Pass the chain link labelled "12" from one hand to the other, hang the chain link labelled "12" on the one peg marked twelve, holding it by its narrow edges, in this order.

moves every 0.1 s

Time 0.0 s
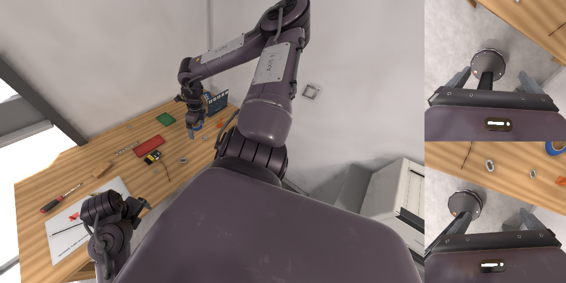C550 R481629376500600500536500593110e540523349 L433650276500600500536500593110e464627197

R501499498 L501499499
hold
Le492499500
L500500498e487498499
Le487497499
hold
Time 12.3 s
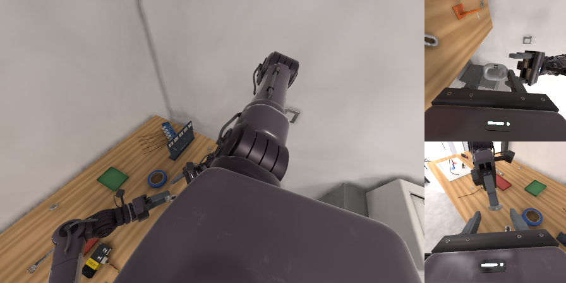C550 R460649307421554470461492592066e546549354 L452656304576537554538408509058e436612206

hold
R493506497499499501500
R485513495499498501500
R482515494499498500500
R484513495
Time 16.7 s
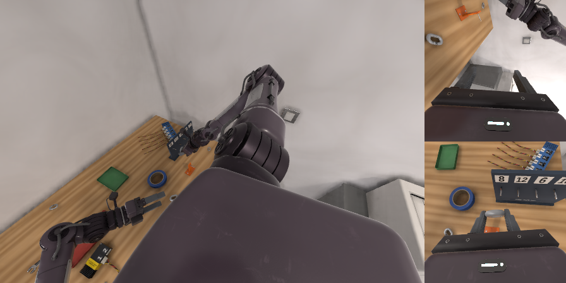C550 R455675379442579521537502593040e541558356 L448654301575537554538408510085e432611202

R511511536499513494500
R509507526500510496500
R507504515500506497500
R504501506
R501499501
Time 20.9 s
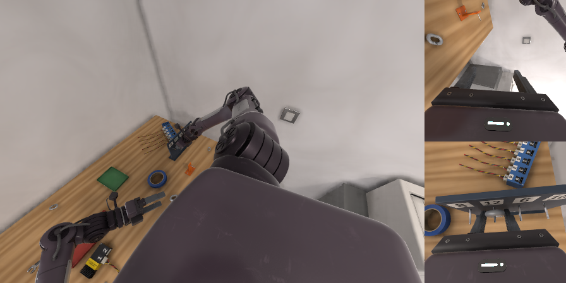C550 R444688399450582527549501587040e527576356 L448654301575537554538408510085e432611201

hold
hold
hold
R503497497
R507494495
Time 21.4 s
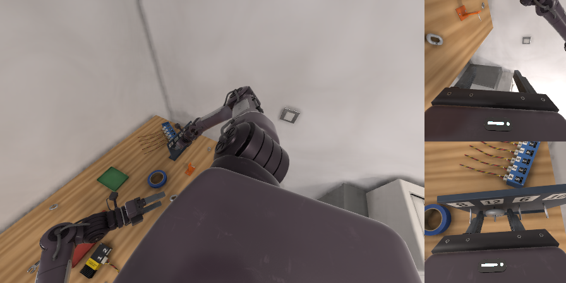C550 R445687398450582527549501587053e528575356 L448654301575537554538408510085e432611201

R512488492
R518482488
R522478486500500501532
R525477484
R524478485500500500500
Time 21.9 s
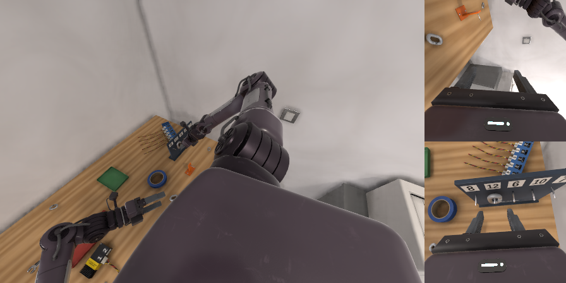C550 R455677392449582527549501587053e537563357 L448654301576537554538408510085e432611201

R520481487
R513487491
R506494496
hold
hold
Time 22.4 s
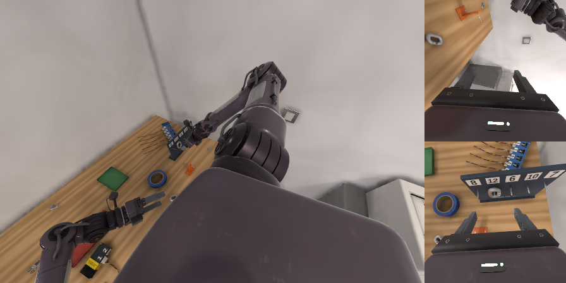C550 R460672390450582527549501587085e541556356 L448654301576537554538408510085e432611202

hold
hold
hold
hold
hold
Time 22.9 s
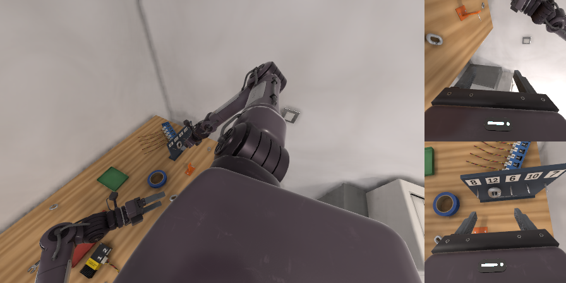C550 R460673390450582527549501587085e541556356 L448654301575537554538408510085e432611202

hold
hold
hold
hold
hold
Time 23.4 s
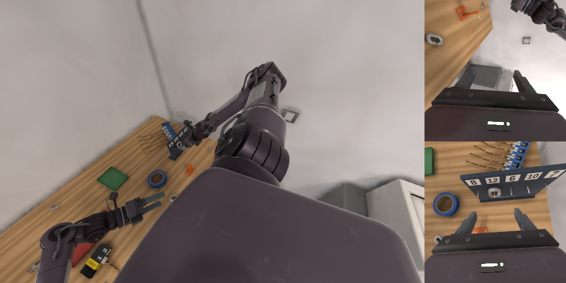C550 R460673390450582527549501587085e541556356 L448654301575537554538408510085e432611202

done
